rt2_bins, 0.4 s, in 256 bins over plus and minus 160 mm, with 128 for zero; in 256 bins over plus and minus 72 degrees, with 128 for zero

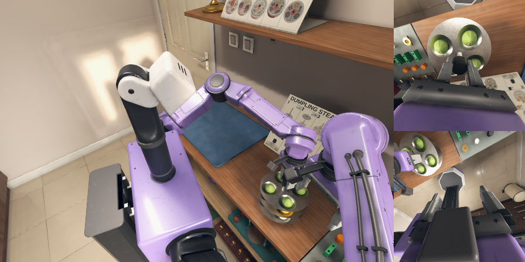R 369 -210 397, 0 0 -100, 0 -100 0, 94. L 462 -31 197, 0 0 -100, 14 99 0, 33. Base. Camera 70 -373 863, 17 73 -66, 94 -31 -10

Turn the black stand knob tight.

0 128 128 128 128 128 128 0 128 127 129 128 128 121 131 128 128 128
